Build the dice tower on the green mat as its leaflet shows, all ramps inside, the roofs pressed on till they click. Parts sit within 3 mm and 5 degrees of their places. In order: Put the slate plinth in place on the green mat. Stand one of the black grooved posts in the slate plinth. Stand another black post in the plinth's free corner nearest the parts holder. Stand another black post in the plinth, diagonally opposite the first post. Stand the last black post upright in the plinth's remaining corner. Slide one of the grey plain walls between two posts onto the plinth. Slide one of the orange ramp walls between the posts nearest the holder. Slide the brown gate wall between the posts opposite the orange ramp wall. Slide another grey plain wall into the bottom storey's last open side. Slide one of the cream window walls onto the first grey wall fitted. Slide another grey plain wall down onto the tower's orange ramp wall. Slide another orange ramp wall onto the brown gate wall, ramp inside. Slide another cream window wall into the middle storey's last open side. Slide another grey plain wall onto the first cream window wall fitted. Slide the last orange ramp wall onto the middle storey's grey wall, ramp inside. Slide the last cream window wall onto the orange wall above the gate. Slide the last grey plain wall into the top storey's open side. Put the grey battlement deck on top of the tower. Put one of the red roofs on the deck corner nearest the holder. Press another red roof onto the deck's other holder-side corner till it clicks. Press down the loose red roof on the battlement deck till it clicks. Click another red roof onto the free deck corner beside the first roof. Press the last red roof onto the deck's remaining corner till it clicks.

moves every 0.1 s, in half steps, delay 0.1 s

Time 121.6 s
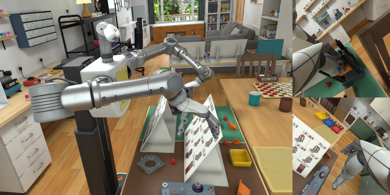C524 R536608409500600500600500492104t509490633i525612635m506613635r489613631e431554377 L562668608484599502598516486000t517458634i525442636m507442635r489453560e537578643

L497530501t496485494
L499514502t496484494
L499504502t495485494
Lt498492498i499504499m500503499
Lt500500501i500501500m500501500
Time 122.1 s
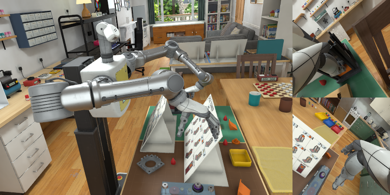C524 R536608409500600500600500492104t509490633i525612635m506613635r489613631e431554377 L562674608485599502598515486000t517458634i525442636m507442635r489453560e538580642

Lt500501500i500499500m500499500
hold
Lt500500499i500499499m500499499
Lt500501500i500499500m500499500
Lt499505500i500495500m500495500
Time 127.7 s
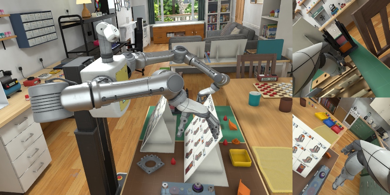C524 R536609409500600500600500492104t509490633i525612635m506613635r489613631e431554377 L587674591491600502598509482000t517457634i526442635m506442635r489455561e551586621

L495486504t501488496r500498499e501490498
Re507504497 L491464506t501488496e497472508
L482436510t501488496e488456523
L470414514t501488496e479446536
L460398517t501488496e472438544
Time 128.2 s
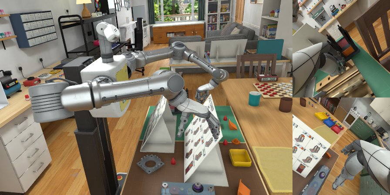C524 R536609409500600500600500492104t509490633i525612635m506613635r489613631e431554377 L583661592492600502598508482000t517457634i526442635m506442635r489453560e548577626

L456394519500498500500t501488496e465438546
L455392521t500488496e463436543
L454394523t500488496e461442539
L442412527t500488496e452448545
L419442536499500502500t500488496
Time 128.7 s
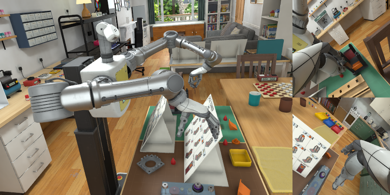C524 R536609409500600500600500492104t509490633i525612635m506613635r489613631e431554377 L571634598493600502598507483000t517457634i526442635m506442635r489453560e536559640

L402470544t500488496
L395488549500498500500t500488496
L401502546t500488496
L417514537t500488496
L445522526t500488496e468502524
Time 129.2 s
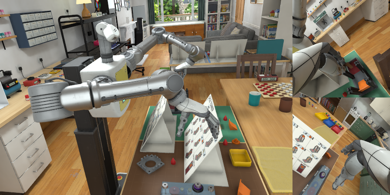C524 R536608409500600500600500492104t509490633i525612635m506613635r489613631e431554377 L546632609495600501598506483000t517457634i526442635m506442635r489453560e516556657

L475530513t500488496e494504506
L493526503t500488496
Lt500488496
Lt500488496
Lt500488496i498507497
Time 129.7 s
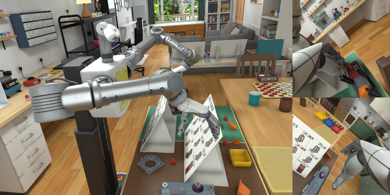C524 R536609409500600500600500492104t509490633i525612635m506613635r489613631e431554377 L543637610493600502598507483000t517457634i526442635m506442635r489453560e515557658

Lt500488496
Lt500488496
Lt500488496i498507498
L497504501t500488496
L497506501t500488496
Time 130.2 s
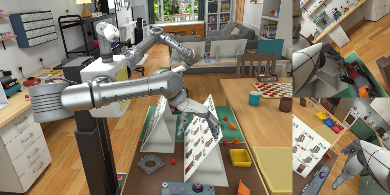C524 R536608409500600500600500492104t509490633i525612635m506613635r489613631e431554377 L543637610493600501598507483000t517458634i526442636m506442635r489453560e515557658

L494510501501498498500t500488496
L494516501t500488496
L497520501t500488496
L499520502t500488496
L499518502t500488496
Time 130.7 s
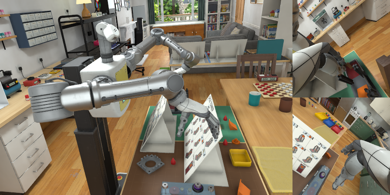C524 R536608409500600500600500492104t509490633i525612635m506613635r489613631e431554377 L542642611494600502599506484000t517458634i526442636m506442634r489453560e516559658

L497514501t500488496
L497508501t500488496
Lt499488496
Lt499488496
Lt499488496m500504498
L498502499t499488496
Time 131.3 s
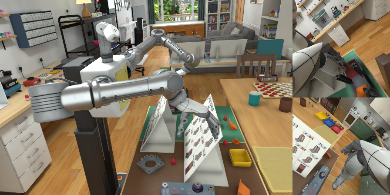C524 R536608409500600500600500492104t509490633i525612635m506613635r489613631e431554377 L542644611494600502599506484000t517458634i525442636m506442634r489453560e517560658

L498524499t499488496
L499548502t499488496
L498564503t499488496
L499570502t499488496e524528489
L497570501t499488496e525528487
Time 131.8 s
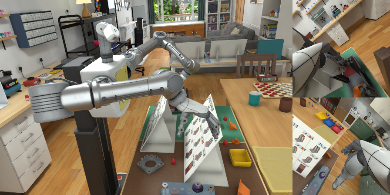C524 R536608409500600500600500492104t509490633i525612635m506613635r489613631e431554377 L542657611493600502599507484000t517458634i525442636m507442634r489453560e521566656

L497568501t499488496
L497562501t499488496
L497554501t499488496
L497536501t499488496
L498522499t499488496
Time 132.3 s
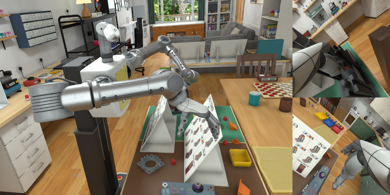C524 R536608409500600500600500492104t509490633i525612635m506613635r489613631e431554377 L542673610493600502599507484000t517458634i525442636m507442634r489453560e526574654

L499508502t499488496
Lt499491497i499505498m500503499
Lt500497499i500502499m500501499
Lt500501500i500499500m500499500
hold
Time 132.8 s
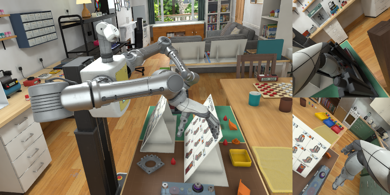C524 R536608409500600500600500492104t509490633i525612635m506613635r489613631e431554377 L542674611494600502599506484002t517459634i526441636m507441635r489453560e526574654

Lt500501500i500499500m500499500
Li500499500m500499500
Lt500503500i500497500m500497500
Lt499504500i500496500m500496500
Lt500503500i500495500r500502504
Li500497500r500501505
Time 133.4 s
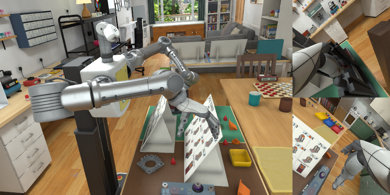C524 R536608409500600500600500492104t509490633i525612635m506613635r489613631e431554377 L542674611494600502599506484010t516463634i526437636m507437635r489453560e526574654

L497496501m500499501r500501506
L497472501r500501506
L498444499
L497424501r500502503e480456509
L500414500r500501502
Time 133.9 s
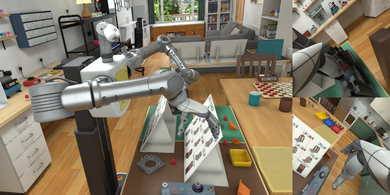C524 R536608409500600500600500492104t509490633i525612635m506613635r489613631e431554377 L542666610494600502599506484012t516463634i526435636m507435636r489456569e522568656

L505410496500494500500
L510416492500482500500
L520434484501466498500
L531452475503452499500
L538470470501442498500e509488489
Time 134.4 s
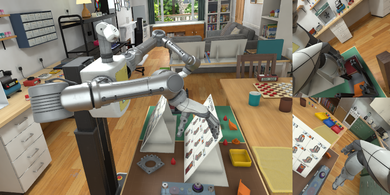C524 R536608409500600500600500492104t509490633i525612635m506613635r489613631e431554377 L546645608496600502600504502012t516463634i526435636m507435636r489456571e518560657

L542482468502438497500
L542486468500436496500
L540488468500436496500
L540490468499436494500
L541492470499436494500e494492501
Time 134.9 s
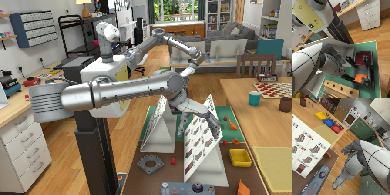C524 R536608409500600500600500492104t509490633i525612635m506613635r489613631e431554377 L557641599497600502582501557012t516463634i526435636m507435636r489456571e518559657

L540494468498436496500
L542494468498436496500
L541496470499436494500
L540498468499436494500
L540498468497436493500e492490502
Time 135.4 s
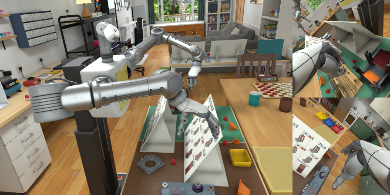C524 R536608409500600500600500492104t509490633i525612635m506613635r489613631e431554377 L569640590500600501535499594012t516463634i526435636m507435636r489456571e516557658

L540500468497436493500e493486500
L541506467497436493500e500488496
L540512468496436495500e505488492
L538516470496440495500e511484486
L535520472497446493500
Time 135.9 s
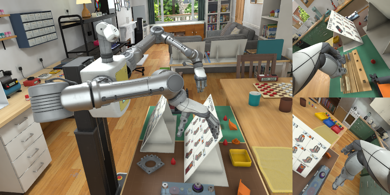C524 R536609409500600500600500492104t509490633i525612635m506613635r489613631e431554377 L581642581502600501476500597012t516463634i526435636m507435636r489456571e516553656

L530522472497450493500
L525526473496456495500e522522493
L522530474496460495500e518562509
L526538474496454495500
L535546472494444494500
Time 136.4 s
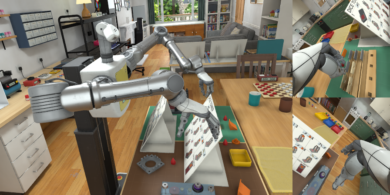C524 R536609409500600500600500492104t509490633i525612635m506613635r489613631e431554377 L589649574504600501437502577012t516463634i526435636m507435636r489456571e522562654

L540552468493438493500
L539554466493436493500
L539554466494438494500
L535556468493442496500e552578450
L524556478496458495500e537560457
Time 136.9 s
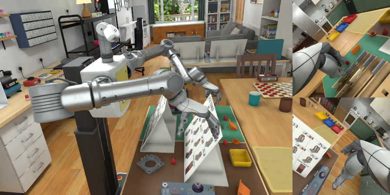C524 R536608409500600500600500492104t509490633i525612635m506613635r489613631e431554377 L601663565507600499405507531012t516463634i526435636m507435636r489456571e534585646

L509550489
L499534497499496497500
L496516502
hold
hold
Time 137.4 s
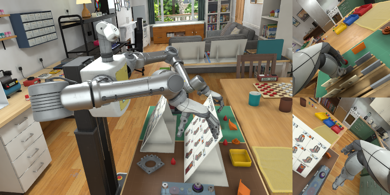C524 R536608409500600500600500492104t509490633i525612635m506613635r489613631e431553377 L603672563508600498402509518012t516463634i526435636m507435636r489456571e536591643

L497500501
L499510502
L501520503
L499526502
L499526502
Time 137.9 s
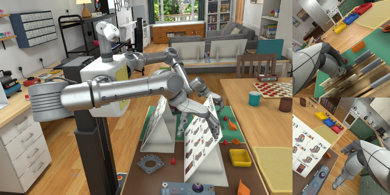C524 R536608409500600500600500492104t509490633i525612635m506613635r489613631e431553377 L603676563508600498402509518012t516463634i526435636m507435636r489456571e537594643

L499516502
L497504501
hold
Lt500498500i500503500m500502500
Lt501495500i500506500m500506500
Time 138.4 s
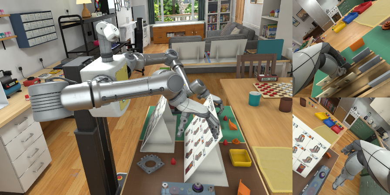C524 R536608409500600500600500492104t509490633i525612635m506613635r489613631e431553377 L603678563509600498402509518011t516463634i526436636m507436636r489456571e537596643

Li500506500
Lt501496500i500506499m500506499
L499496502t501496500i500506499m500505499
L499488502t500496499i499503499m500502499
L499480502t501490496i498504498m499503498r500500497
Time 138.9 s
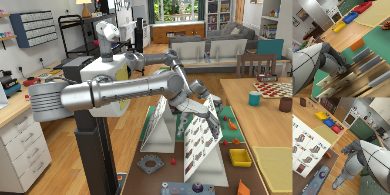C524 R536609409500600500600500492104t509490633i525612635m506613635r489613631e431553377 L603677563509600498402509518001t517460635i526442636m507443636r489456571e536595643

L499478502t501486494i498505497m499504497
L497480501t501487495m499505497r500500497
L497488501t501488496i499507498m500506497r500500497
Lt501489496r500500497
Lt501489496r500500497
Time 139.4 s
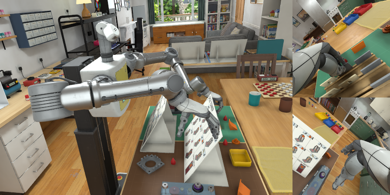C524 R536608409500600500600500492104t509490633i525612635m506613635r489613631e431553377 L603674563509600498402509518000t517458634i526442636m507443635r489456566e536593643

Lt501488496r500499497
L497494501t501488496m499505498r500499497
L492474505502504501500t501488496r500499497e501476503
L486448510502512501500t501488496r500499498e493454515
L471422519502524501500t501488496e471434538
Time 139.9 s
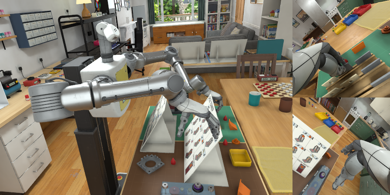C524 R536609409500600500600500492104t509490633i525612635m506613635r489613631e431554377 L602668564508600499403508522000t517458634i526442636m506443635r489455561e535588645

L455404528502534501500t501488496r500498499e453418546
L449394534501540503500t501488496e440406552
L448394536500542504500t501488496e433406545
L446396536500546504500t501488496
L443404537502548504500t500488496
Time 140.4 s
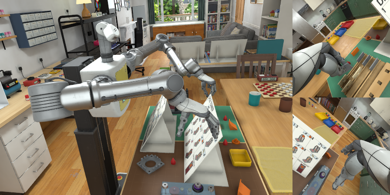C524 R536609409500600500600500492104t509490633i525612635m506613635r489613631e431554377 L589642572506600497417507556000t517458634i526442636m506443635r489453560e518565658

L438426541502552504500t500488496
L431454544501558506500t500488496
L430478545500560504500t500488496
L429492547500560504500t500488496
L427498546500560504500t500488496
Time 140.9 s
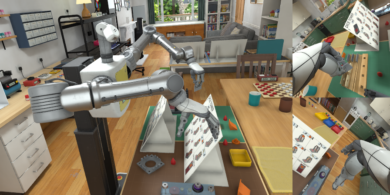C524 R536608409500600500600500492104t509490633i525612635m506613635r489613631e431554377 L571631584503600496456505590000t517458634i526442636m506443635r489453560e499554666

L427498543500560504500t500488496
L427498543497560505500t500488496
L428498541497560505500t500488496
L437506538498554503500t500488496
L449516531498544503500t500488496
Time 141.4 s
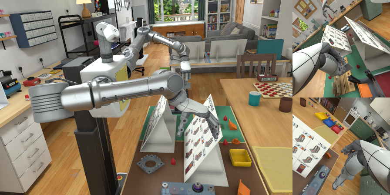C524 R536608409500600500600500492104t509490633i525612635m506613635r489613631e431554377 L552631595499600493508507599000t517458634i526442636m506443635r489453560e490555670

L470526521500526504500t500488496
L487532508t500488496
L496522502t500488496
Lt500488496
L497500501500502500500t500488496
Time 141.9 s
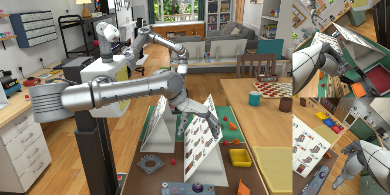C524 R536609409500600500600500492104t509490633i525612635m506613635r489613631e431554377 L549637598497600493519508598000t517458634i526442636m506443635r489453560e492556670

Lt500488496
Lt500488496
Lt500488496
L498500499500498500500t500488496
Lt500488496
L497502501498498499500t500488496
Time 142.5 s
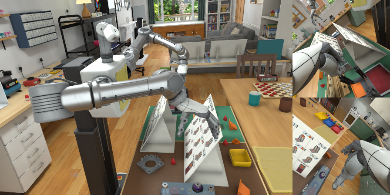C524 R536608409500600500600500492104t509490633i525612635m506613635r489613631e431554377 L549637597497600493519508598000t517458634i526442636m506443635r489453560e492556670

L497504501498498499500t499488496m500505498
L497508501498498499500t499488496
L498512499498498499500t499488496
L498518499t499488496
L497520501t499488496
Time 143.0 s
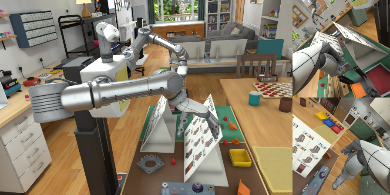C524 R536608409500600500600500492104t509490633i525612635m506613635r489613631e431554377 L549640597497600491518509598000t517458634i526442636m507443635r489453560e492557670

L497520501t499488496
L497516501t499488496e513498494
Lt499488496
Lt499488496
Lt499488496
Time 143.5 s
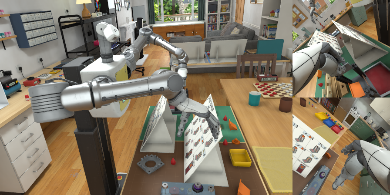C524 R536608409500600500600500492104t509490633i525612635m506613635r489613631e431554377 L548644597497600491518509598000t517458634i526442636m507443635r489453560e494557669

Lt499488496
L497502501t499488496
L497520501t499488496
L499540502t499488496
L500552500t499488496
L498558499t499488496
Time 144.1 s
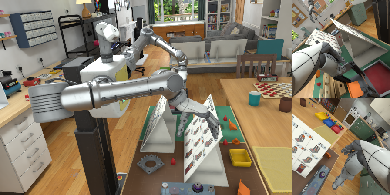C524 R536608409500600500600500492104t509490633i525612635m506613635r489613631e431554377 L549651597497600491518509598000t517458634i526442636m507443635r489453560e497558668

L497560501t499488496
L497558501t499488496
L497558501t499488496
L497556501t499488496e534520488
L497548501t499488496e528516490
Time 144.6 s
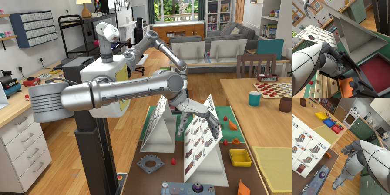C524 R536608409500600500600500492104t509490633i525612635m506613635r489613631e431554377 L548668597497600491518509598000t517458634i526442636m507443635r489453560e505564666

L499536502t499488496e523512491
L497524501t499488496e516512494
L498514499t499488496
L497506501t499488496
Lt499491497i498505498m500504498
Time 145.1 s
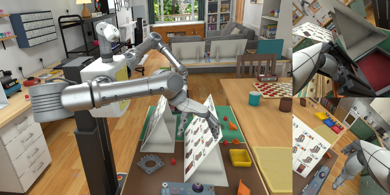C524 R536608409500600500600500492104t509490633i525612635m506613635r489613631e431554377 L548675597497600491517509598000t517458634i526442636m507443635r489453560e509567665

Lt500497499i499502499m500501499
Lt500501500i500499500m500499500
hold
Lt500501500i500499500m500499500
Li500499500m500499500
Lt500503500i500497500m500497500
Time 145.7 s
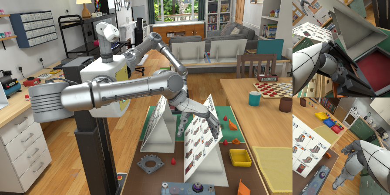C524 R536608409500600500600500492104t509490633i525612635m506613635r489613631e431554377 L548674597497600491517509598004t517460634i526440636m507441635r489453560e509567665

Lt499504500i500494500m500494500r500502503
Li500495500r500503507
Lt500501500r500503507
L500496500r500501506
L500472500r500500504
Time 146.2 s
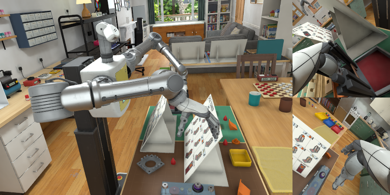C524 R536608409500600500600500492104t509490633i525612635m506613635r489613631e431554377 L548674597497600491517509598013t516464634i526435636m507435636r489456568e509566665

L497446501r500500503
L497426501
L497416501
L502412497499502502500
L509416494499510502500
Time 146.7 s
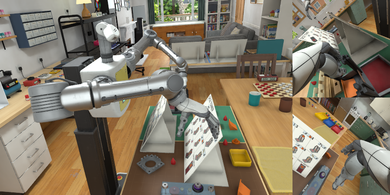C524 R536608409500600500600500492104t509490633i525612635m506613635r489613631e431554377 L549655597498600491518509598013t516464634i526435636m507435636r489456571e499560668

L526428481500528500500e528482482
L546442470501544498500e574486460
L558460462503554499500
L562476459503560499500
L562484459503562499500
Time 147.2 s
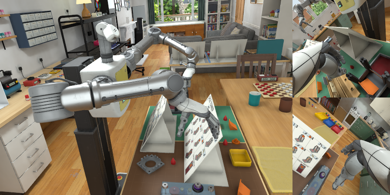C524 R536609409500600500600500492104t509490633i525612635m506613635r489613631e431554377 L561641590496600494555508583013t516464634i526435636m507435636r489456571e516558658

L560490458503562499500
L560496458500562500500e601518406
L560506458500562500500e593522401
L560526458503562499500e587534395
L562550459503562499500e583550387
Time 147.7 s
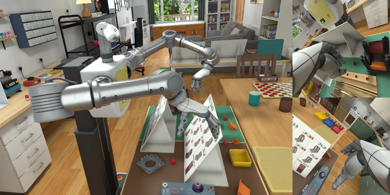C524 R536608409500600500600500492104t509490633i525612635m506613635r489613631e431554377 L578642579493600497592507539013t516464634i526435636m507435636r489456571e541563634

L562574459502562501500e576568380
L559592460500562500500e566580376
L553598463500556500500e548584381
Re507504497 L543592471501548498500e535580391
L524572482501528498500e517562430
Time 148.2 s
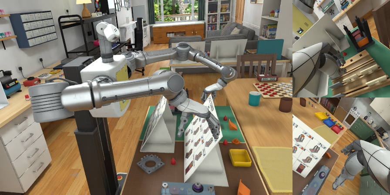C524 R536609409500600500600500492104t509490633i525612635m506613635r489613631e431554377 L593665569490600501599510488013t516464634i526435636m507435636r489456571e556583604

L506550494501510498500e506542466
L498526503e501518484
Le501506491
hold
hold
